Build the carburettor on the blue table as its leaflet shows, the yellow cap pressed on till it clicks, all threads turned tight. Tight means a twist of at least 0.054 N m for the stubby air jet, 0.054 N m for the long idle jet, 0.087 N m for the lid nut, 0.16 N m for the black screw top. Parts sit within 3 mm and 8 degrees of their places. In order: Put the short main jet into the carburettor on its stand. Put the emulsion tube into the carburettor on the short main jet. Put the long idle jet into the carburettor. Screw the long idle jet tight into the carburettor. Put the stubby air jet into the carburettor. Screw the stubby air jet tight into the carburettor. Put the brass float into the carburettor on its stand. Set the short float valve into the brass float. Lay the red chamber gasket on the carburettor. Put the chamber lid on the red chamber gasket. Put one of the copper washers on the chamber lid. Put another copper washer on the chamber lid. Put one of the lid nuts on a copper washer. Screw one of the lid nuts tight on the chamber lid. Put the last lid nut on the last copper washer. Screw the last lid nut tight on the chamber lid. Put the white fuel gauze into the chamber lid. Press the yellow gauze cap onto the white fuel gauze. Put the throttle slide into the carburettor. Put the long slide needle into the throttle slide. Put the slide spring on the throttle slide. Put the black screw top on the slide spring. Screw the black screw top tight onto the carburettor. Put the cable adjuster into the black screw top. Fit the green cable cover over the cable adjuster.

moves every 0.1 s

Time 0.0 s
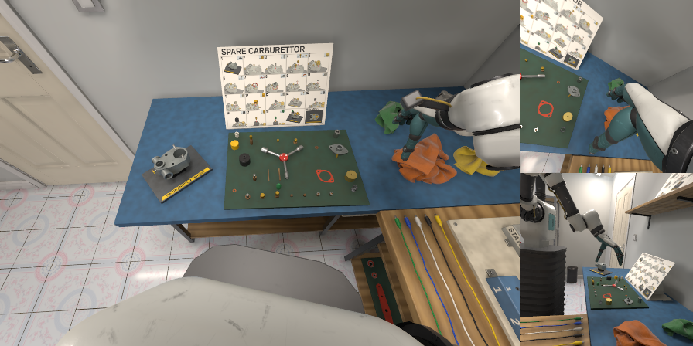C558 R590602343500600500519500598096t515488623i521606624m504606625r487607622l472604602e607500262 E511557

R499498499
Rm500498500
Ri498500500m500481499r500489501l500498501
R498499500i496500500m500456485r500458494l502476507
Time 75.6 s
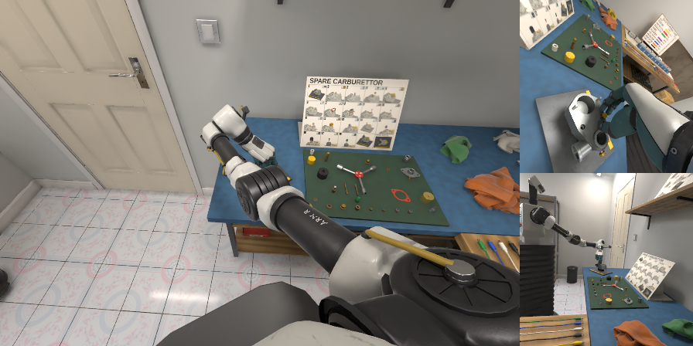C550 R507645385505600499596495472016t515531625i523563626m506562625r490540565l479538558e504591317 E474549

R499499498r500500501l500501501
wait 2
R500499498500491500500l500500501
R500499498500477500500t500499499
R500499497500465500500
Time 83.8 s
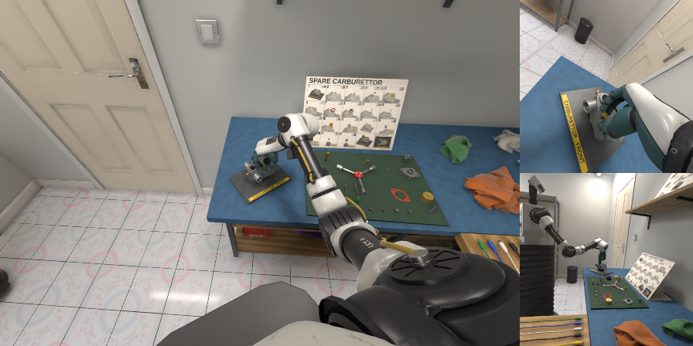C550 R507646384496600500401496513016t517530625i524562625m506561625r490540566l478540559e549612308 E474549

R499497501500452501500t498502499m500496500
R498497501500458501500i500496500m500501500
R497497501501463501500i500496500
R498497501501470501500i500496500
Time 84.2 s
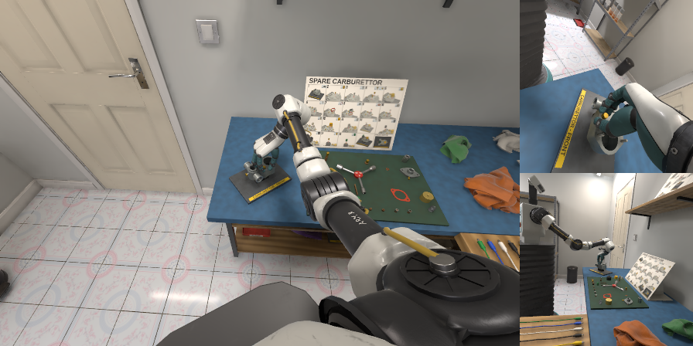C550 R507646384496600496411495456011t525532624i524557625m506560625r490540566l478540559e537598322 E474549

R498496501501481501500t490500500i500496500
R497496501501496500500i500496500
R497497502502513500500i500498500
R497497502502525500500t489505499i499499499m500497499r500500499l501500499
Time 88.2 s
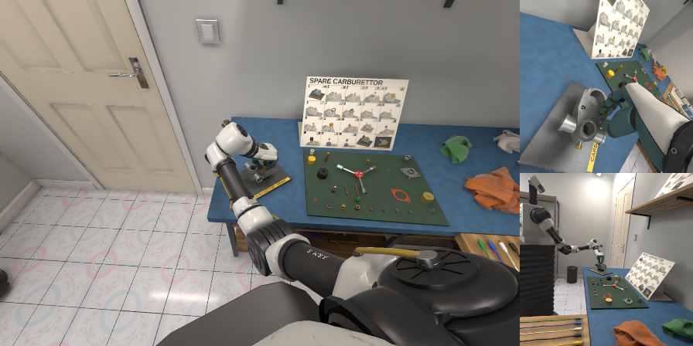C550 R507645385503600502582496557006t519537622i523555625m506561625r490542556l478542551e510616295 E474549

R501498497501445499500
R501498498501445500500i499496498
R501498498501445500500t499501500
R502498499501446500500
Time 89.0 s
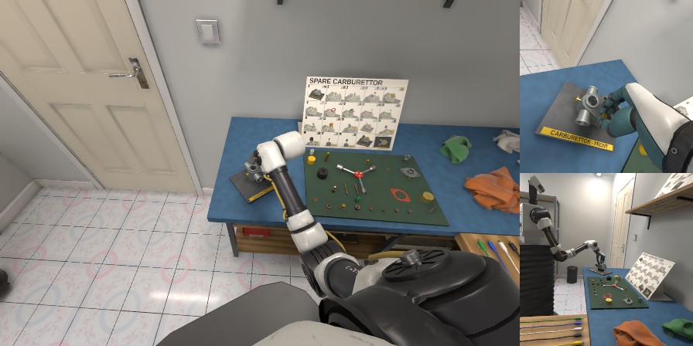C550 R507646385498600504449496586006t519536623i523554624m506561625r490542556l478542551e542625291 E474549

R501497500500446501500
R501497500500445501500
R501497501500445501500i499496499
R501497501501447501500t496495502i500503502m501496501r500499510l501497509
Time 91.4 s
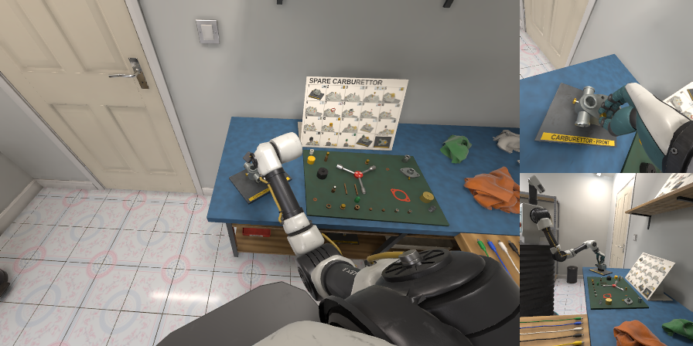C550 R507645384497600504477495597001t514537624i524555626m505553624r490542556l478541551e535626287 E474549

R498499499500553498500
R498499499500554499500
R498499500499555499500
R498499500499555499500
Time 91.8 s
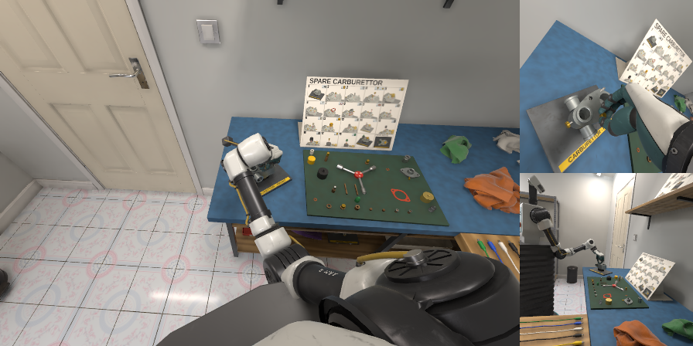C550 R507645385501600504550496587001t515538624i524555626m505553624r490543556l478542550e517622288 E474549

R498499500499554498500t505513496i498491496m501497499
R498499500499554498500
R498499501499553499500
R499499501499551499500
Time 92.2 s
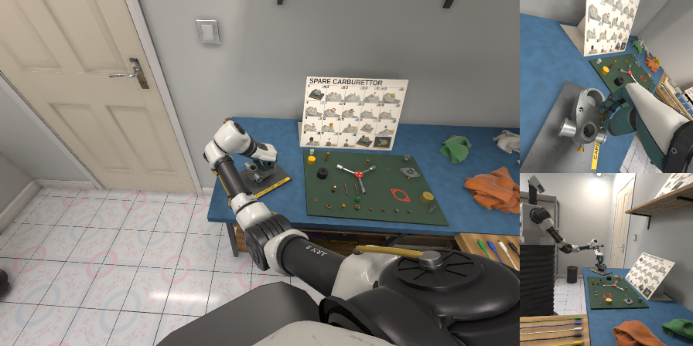C549 R507645385504600502596496529001t515538624i524555625m506554625r490543556l478542550e507610302 E474549

R499499501499546499500
R499499501499539499500t505511496
R500499500499527500500t502505498i499496498m500498499
R500499500500513500500t500499500i500501500m500500499
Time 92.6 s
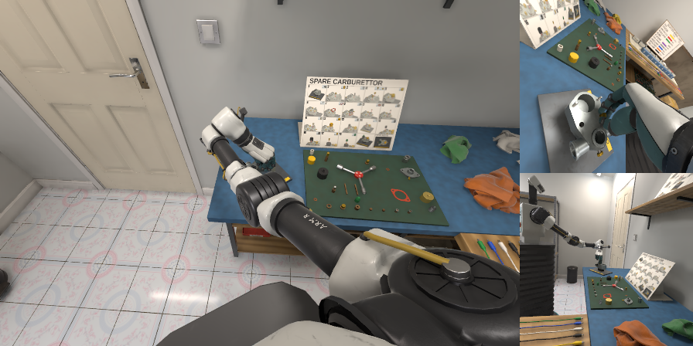C550 R507645385505600499597495475001t514538624i525555625m506554625r490543556l478542550e504593316 E474549

Rt500497500i500503500m500502500
R500499499t501495500i500505500m500504500
Rt501493501i500507500m500508500r500499502l500499501
Rt502492501i499506500m500508500r500498506l501498505
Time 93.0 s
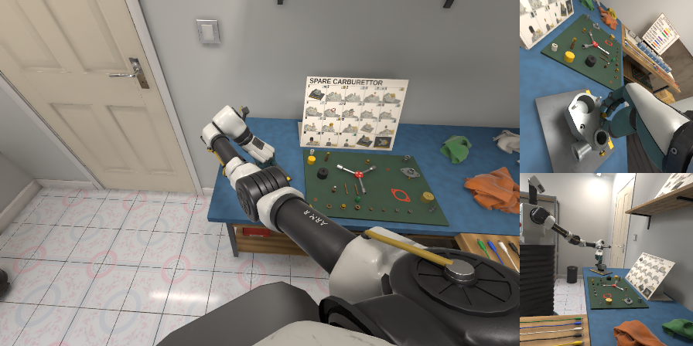C550 R507645385505600499596495472009t514535623i525560625m506559625r490543556l478542551e504591317 E474549

Rt502492501i499503500r500498504l500498504
R499499498499495500500t502492501i499500500m500501500r501497504l501499506
R499499498499482500500r501498504
R498499497499469500500t502494502l501500504
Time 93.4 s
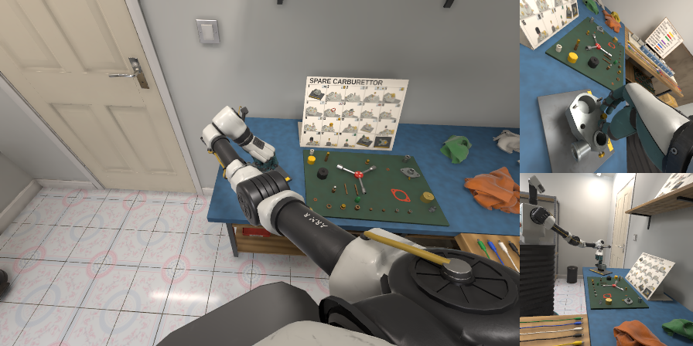C550 R507645385504600500598496481018t515530624i524562625m506563625r490540562l479540557e504595314 E474549

R499499496500458499500t501495502r500500502
R499499496500451499500r499500502
R499500496500447499500t497495501
R499500496499445499500m500500501
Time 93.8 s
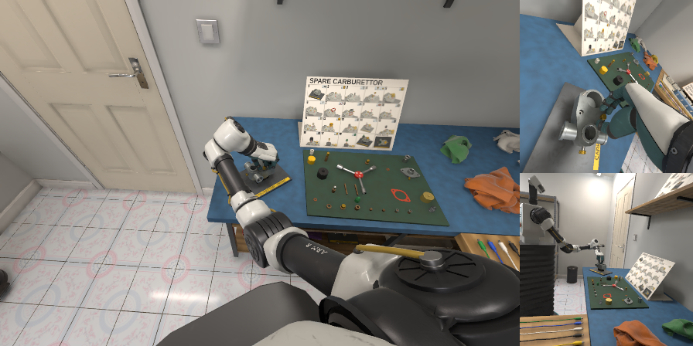C550 R507645385503600503590496543018t518529625i524562625m506563625r490539565l479540559e509613298 E474549

R499500496500443499500t497496501r500501501
R500500498500443499500t498501500m500501501
R501500499500443499500t498504499
R501498499501444500500t500505499
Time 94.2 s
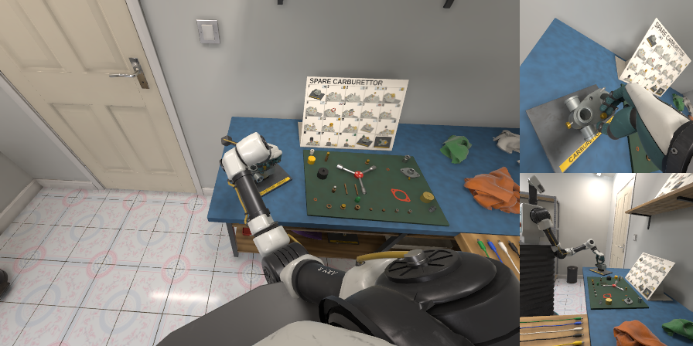C550 R507645385501600504534496594019t515528625i524562625m506562625r490540566l479540559e520624287 E474549

R501498499501445500500
R500498499501445500500
R500498499501446500500
R500498499500446500500
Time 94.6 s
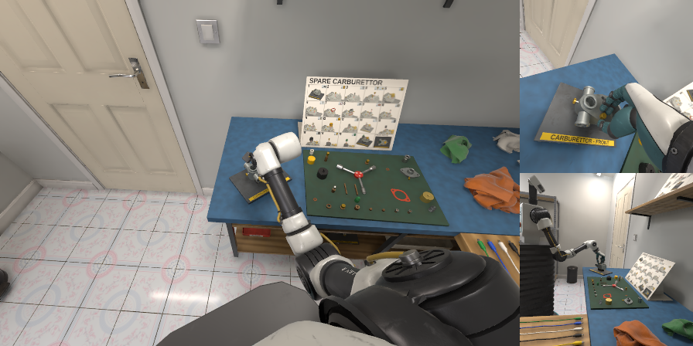C550 R507645385498600504460495591016t515531624i524562625m506562625r490540566l479540559e539625289 E474549

R500498500500446500500
R500498500500444501500
R500498500500444501500t500504500i500496500m500495500
R500497501500444501500
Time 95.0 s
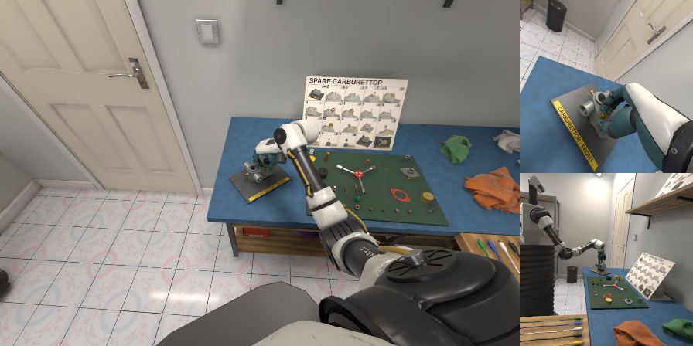C550 R507646384496600501408496538014t515532624i524562625m506561625r490540566l479540559e551617303 E474549

R499497501500446501500t500504500i500495500m500495500
R499497501500450501500t498500500i500495500m500495500
R498497501500462501500i500495500m501500500
R498497500500480501500i500495500m500501500
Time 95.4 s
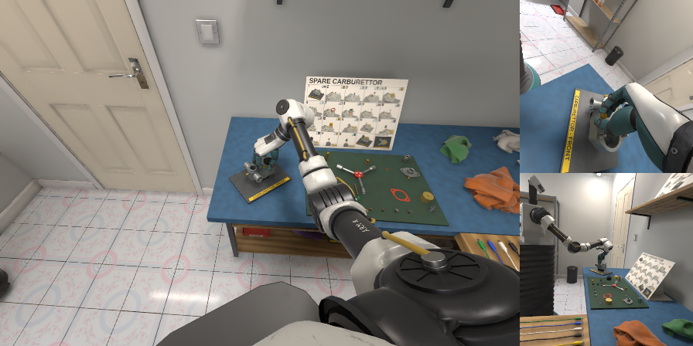C550 R507645385496600498404495474009t524532625i524556626m506556626r490540566l479540559e542604318 E474549

R500498500501502501500t491503499i500496500m500499500
R500498500501524500500t491508498i499498499m500495499r500500499
R500498500501541500500t493514496i499496498m500492497r500500497l500500498
R500498500500550500500t495517495i498494497m499491496
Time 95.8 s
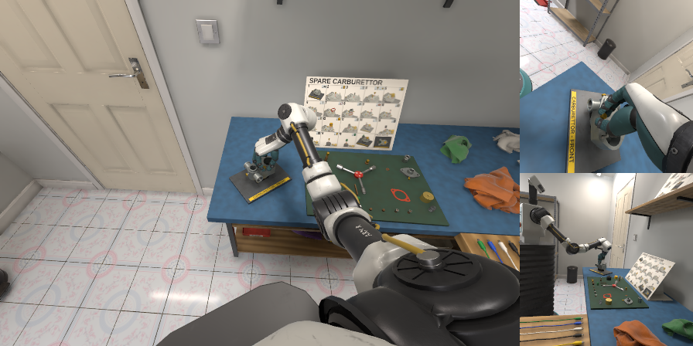C550 R507645384495600499400495499007t521533625i524553625m507557626r490540565l479540559e548610312 E474549

R500499500500554500500t496516495r500500497l501500497
R499498499501555500500m499491496r500500497
R499498499501554500500l501501498
R499498500500554500500i499494497r500500497l500500498
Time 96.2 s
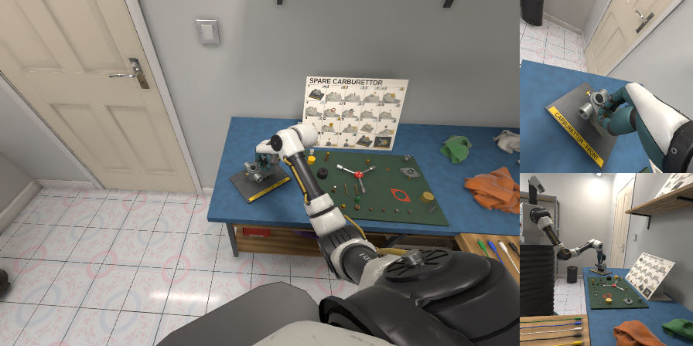C550 R507645384496600502427495568001t518538624i523553625m506556626r490540561l479540556e549622295 E474549

R499498500500553499500l500500498
R499498500500553498500r500501497l500500498
R500498499500553498500
R500499499500554499500t499512496i498495499r500501498l500501498
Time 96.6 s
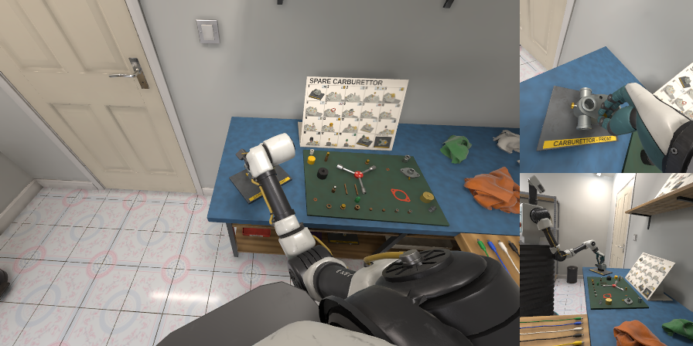C550 R507645384498600504493496600001t518538624i524552624m506556626r490541558l479540553e530626286 E474549

R500499499500555499500t499510497i498496499m500493497r500501498
R500499499500555499500t499511496m500492497l500501498
R500499499499556498500t499512496i499495498r499501499
R500499499499555499500m499492496r499501499l500501499
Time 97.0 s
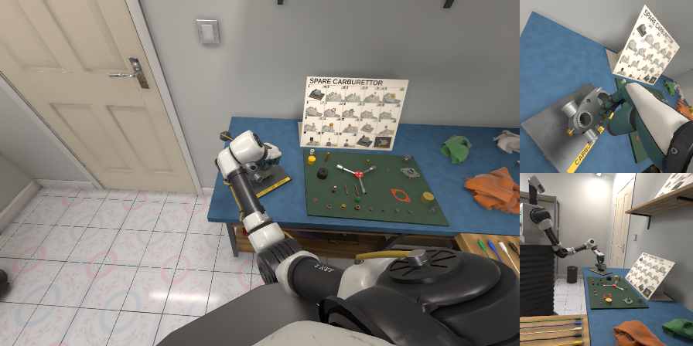C550 R507645385502600504565496576001t518538624i523552625m507556626r490541556l478541551e514620291 E474549

R499499499500555499500r499502499
R499499499500554499500
R500499499500552500500
R500499499500546500500
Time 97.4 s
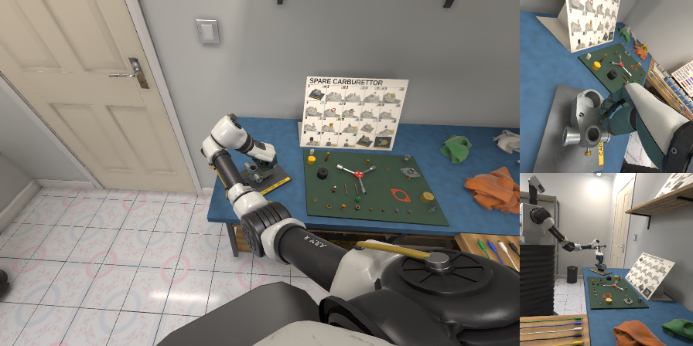C550 R507645385505600501599495510001t518538624i524552625m506556626r489543556l478542551e506605306 E474549

R500499498499539500500t500510497m500492497
R500499498499526500500t500504499i499498499m500497499
Rt500499500i500501500m500501500
R499499497500502500500t500497500i500503500m500503500
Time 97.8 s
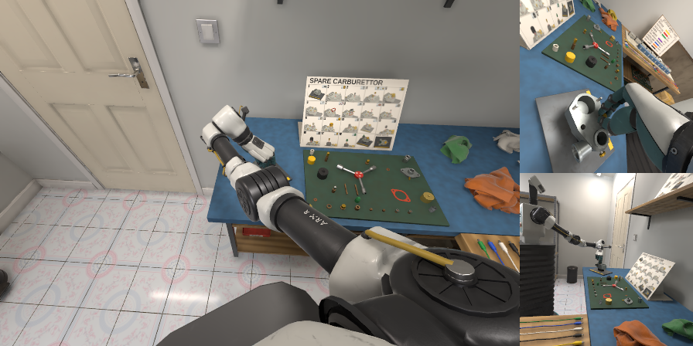C550 R507645385505600498596495472002t518538624i524552625m506557626r489543556l478542551e504591316 E474549

Rt500495500i500505500m500505500
Rt498493500i501509500m500506499r500498504l500498503
Rt497492500i500509500m500504499r500499504l500499503
Rt496492500r500498507l501497504
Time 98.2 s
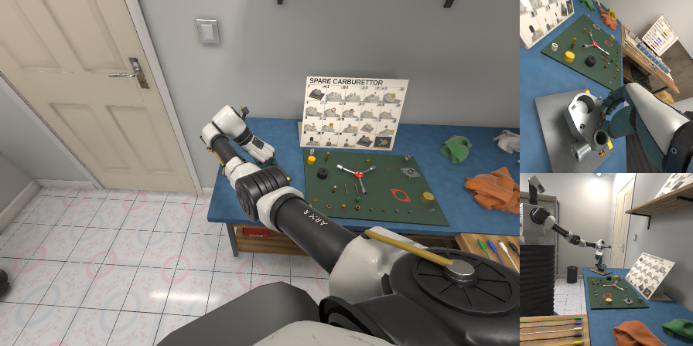C550 R507645385505600498596495472014t517533624i525561625m506563625r490542558l478541553e504591316 E474549

Rt496493501i499502500r500500504l501499505
Ri499499500r500500504l500500503
R500499499m500499500r500500502l500500503
Rt497496501r500500502
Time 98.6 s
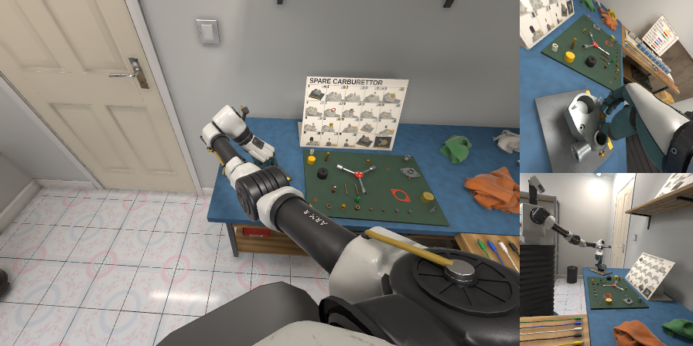C550 R507645385505600499596495472018t515529624i523562625m506563625r490541564l478540558e504591316 E474549

hold
Rt498496501r500500501l501500501
Rr500499501l501500501
R499499498500499500500
R499500498500489500500t498496501r500499501
R499500498500475500500
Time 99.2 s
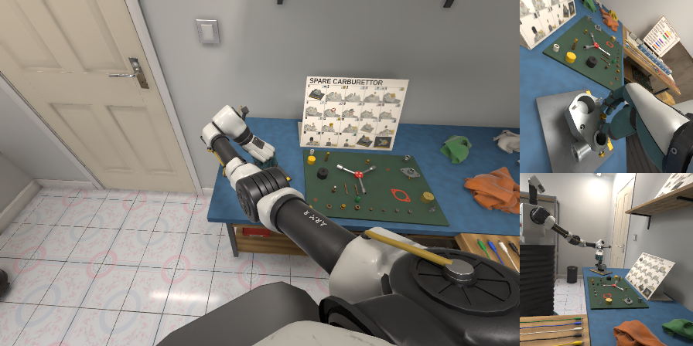C550 R507645385505600499597495477017t515529624i523562625m506562625r490540566l479539559e504593315 E474549

R499500497500464500500
R498500496500456500500t498496501
R498500496500450500500
R499500496501447500500
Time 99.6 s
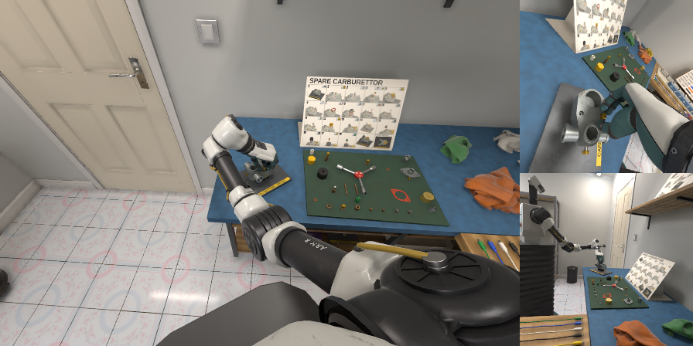C550 R506645385504600501594496534017t515530624i523562625m506562625r490540566l479539559e508610301 E474549

R500500496501447499500
R501500497501446499500
R502501497501445499500
R502499498501445500500t500502500
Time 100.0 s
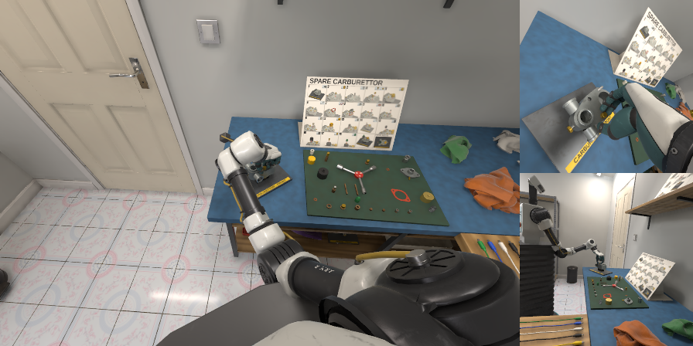C550 R507646384502600504546496589020t513526625i523562625m506562625r490540566l479539559e517622288 E474549

R501498498501446500500t501504499m501501500
R501498499501446501500t502505499
R501498500501447501500
R500498499501451501500i501500501
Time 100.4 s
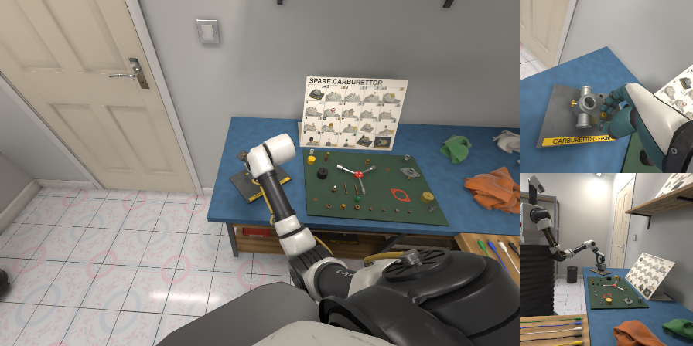C550 R507646384499600504474496596016t515531624i523562625m507562625r490540566l479539559e535626288 E474549

R500498499501461501500
R500498499500478501500
R499498499500492500500
hold
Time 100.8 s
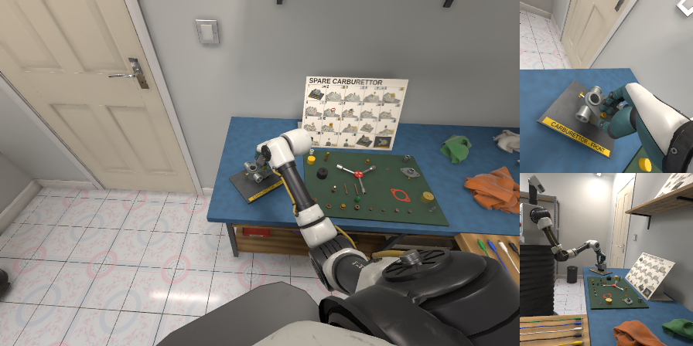C550 R507646384497600503441495581016t515531624i524562626m507562625r490540566l479539559e545624292 E474549

Rt500504500i500493499m500496500
hold
Rt500504500m500495500
Rt500504500i499495500m500495500
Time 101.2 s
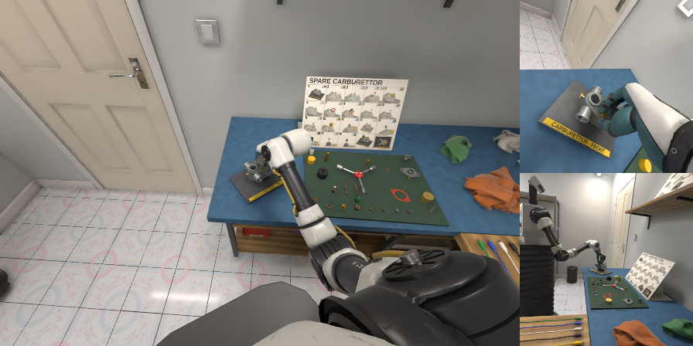C550 R507646384497600503441495581007t515535624i524556625m507559625r490540566l479539559e545624292 E474549

Rt500504500i499499500
Rt500501500m499499500
R500499498t500506498i499497499m499497498r500500499
Rt501513495i499494497m499494496r500500497l500500498
Rt502518493i498491496m500491495l501500497
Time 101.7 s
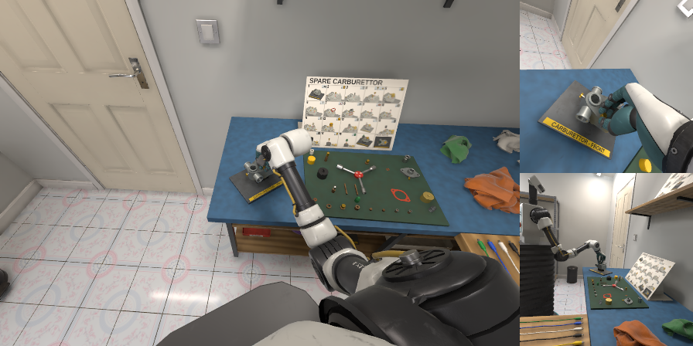C550 R507646384497600504441495581003t515537624i524555625m506557625r490540565l479539559e545624292 E474549

Rm500492496r500500497
R500498499500504500500i498491497m500492497r500500497l501501497
R499498499500514500500t501515494
R499498499500524500500m499491496r500500497l500500498
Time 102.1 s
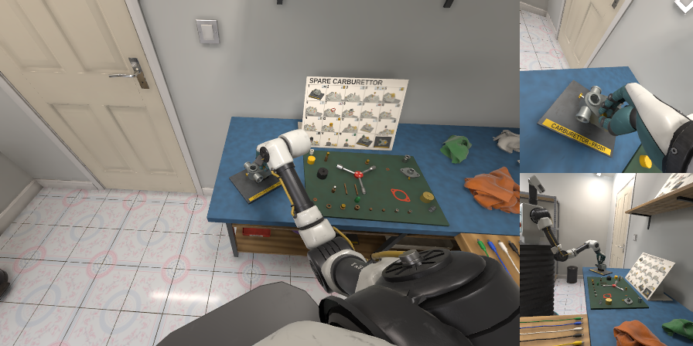C550 R507646384497600504448495585002t515538624i524554625m507557625r490540561l479540555e543625291 E474549

R499498498500531500500r500501497l500500498
R499499498500534500500
R498499499500536499500r500501497l500501498
R499498499500536499500
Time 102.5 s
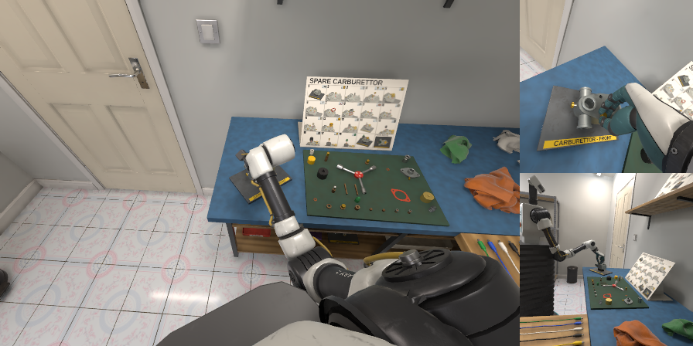C550 R507646384498600505492495600002t515538624i524554625m506556625r490541558l479540553e530626286 E474549

R499498499500535499500
R499498499500534499500r500501499l500501499
R499498499500532499500
R499498499500526499500
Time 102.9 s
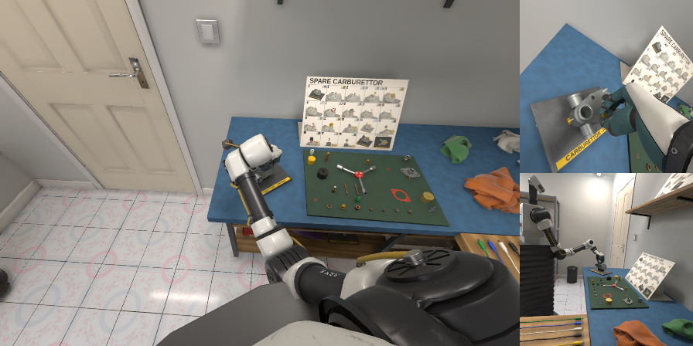C550 R507646384501600504538495592002t513538623i524553625m506557625r490542557l478541551e519623286 E474549

R500498498500515500500t504516494i498493497r500501499
R500498498
hold
Rt507516494
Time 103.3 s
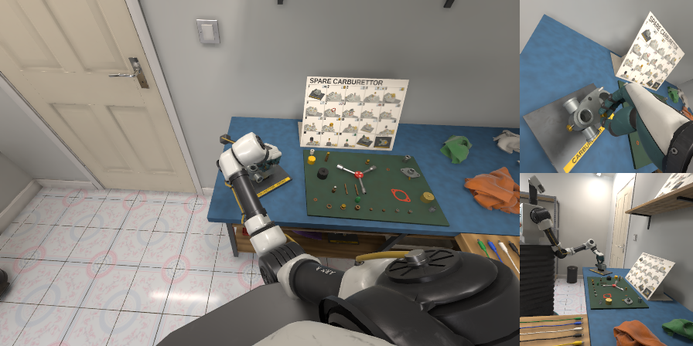C550 R507646384502600504550495586002t512538623i524553625m506557625r490542556l478542551e516622287 E474549

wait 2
Rt505510497i499495498m500495498
Rt501502500i500499500m500499500
Rt500498500i500502500m500502500
Rt500496500i500504500m500504500
Rt500494500i500507500m500505500r500499501l500499501
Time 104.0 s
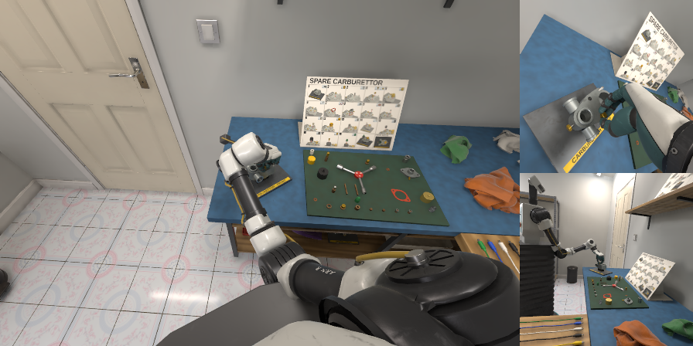C550 R507646384502600504550495586008t512535624i524557625m506560625r490542556l478542551e516622287 E474549

R500499499t501495501i500507500m500505500r500497503l500500503
Rt502497501i499507500m500502500r500498506l500499504
Ri499503500l501497504
Rt502499500i499500500r500500503l501498504
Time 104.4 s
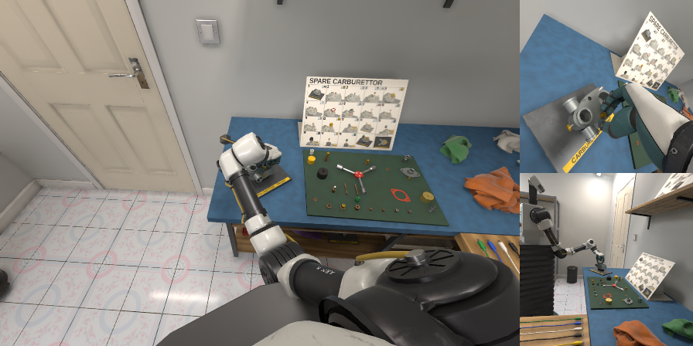C550 R507646384502600504550495586017t514531624i524564625m506562625r490540562l478539556e516622288 E474549

Ri500499500r500500502l501499504
Rr500500502
Rm500501500r500500502
Rr500500502l500500501
Rm500501501r500500502
hold
R499498498
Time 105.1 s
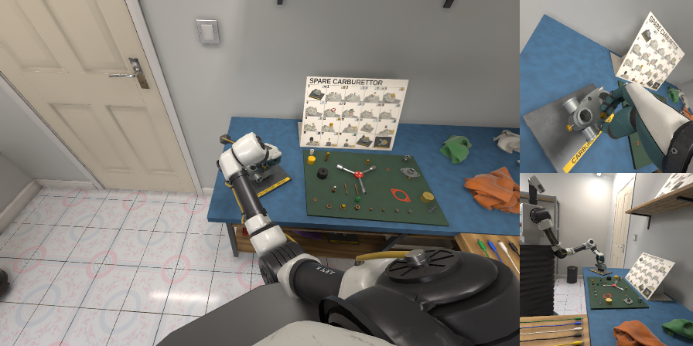C550 R507646384502600504550495586017t515531624i524563625m506563625r490540566l479539559e516622288 E474549

hold
R499499498
Rm500500499
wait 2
R500498499500486500500t500501500i500499500m500499500
R500498498500471500500t501505499
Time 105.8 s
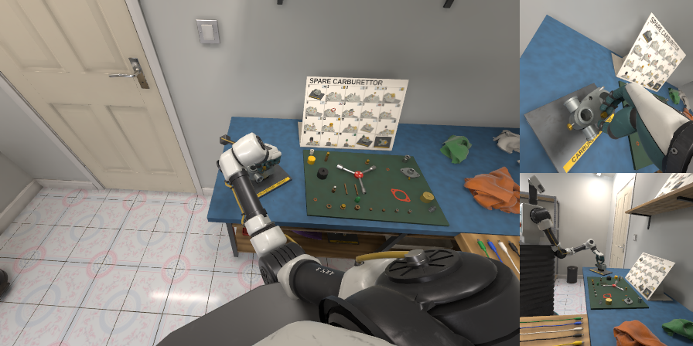C550 R506646384502600504544496590017t515531624i524563625m506563625r490540566l479539559e517623287 E474549

R502498498500461500500t501511497i499496499m500496499r500501498l500501498
R502498498501457500500t500499500i500500501m500500501r500500501l501500500
R502498499501455500500i500501501m500501501r500500501l500500501
R501498499500455500500
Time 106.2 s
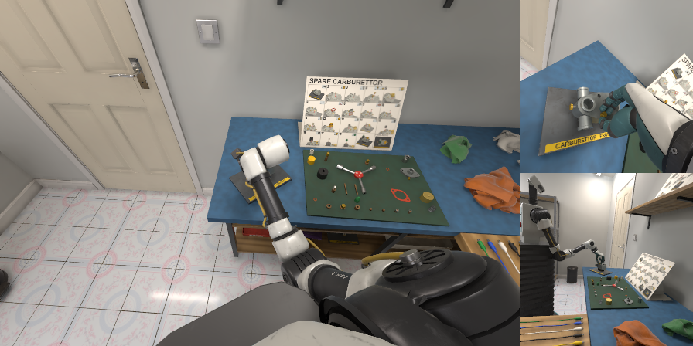C550 R507646384500600505488495599013t515534624i523562626m506562625r490540566l479539559e531626286 E474549

R501499500500458501500
R500499499500463501500
R500498499500477501500i501500499
hold
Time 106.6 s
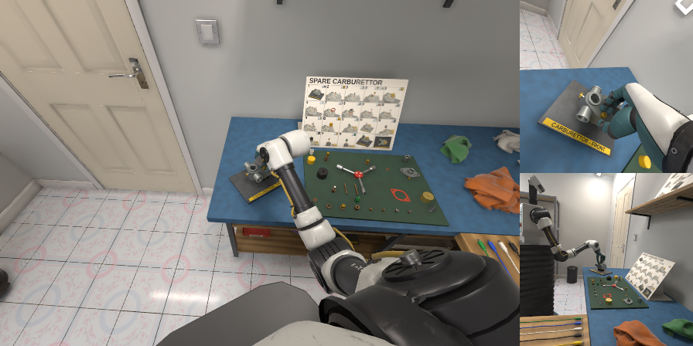C550 R507646384497600504442495581016t515531624i524562626m506562626r490540566l478539560e544624291 E474549

hold
Rt500504500i500496500m500494499
hold
R500499499t500504500
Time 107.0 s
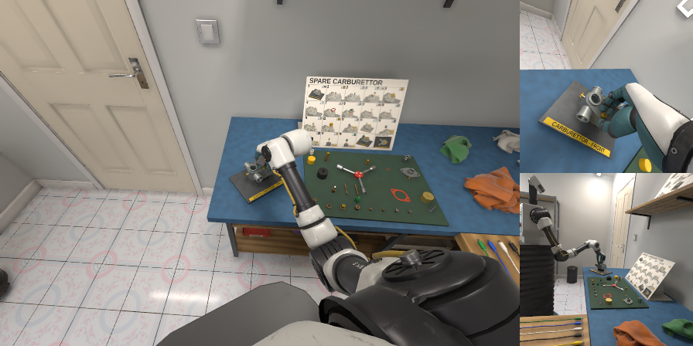C550 R507645384497600504441495581010t515534624i524560625m506559625r490540566l478539560e545624292 E474549

Rt500504500i499496500m500501500
Rt500504500i500496500m500501500
Rt500504500i500496500
Rt500501500i500499500
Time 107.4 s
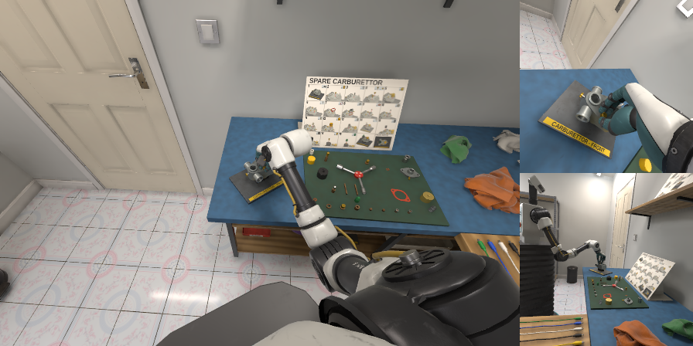C550 R507646384497600504441495581006t515537624i524556626m506560625r490540566l478539560e545624292 E474549

Rt501506498i499497499m500496499r500500499l501500499
Rt502513495i498494497m500493497r500500497l501500497
Rt502517493i498491496m499491496
R500498499500502500500t501510496i498494497m500494497r500500497l501500497
R499498499500511500500i499495498r500500497l501500497
